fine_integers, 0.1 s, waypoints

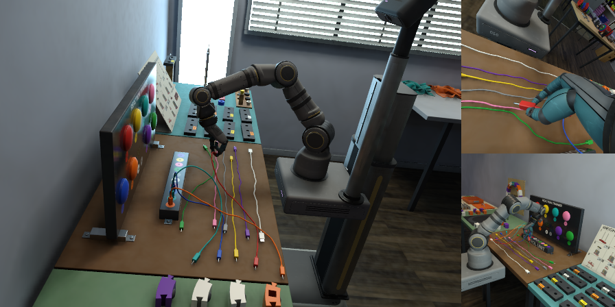R 436 62 111, 11 -17 -98, -83 53 -19, 2, tips 14 29 104, 13 49 105, 6 37 55. Base. Camera 473 1201 734, -7 -88 -48, -99 2 12
43642,6219,11063,-14863,27298,-3204,197,1361,2856,10399,1326,4884,10538,576,3742,5470,0,0,0

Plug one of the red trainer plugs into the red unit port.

47068,9825,11621,-12569,26643,-1409,0,1461,3900,10098,1535,3828,10185,576,3790,5370,72,14,11
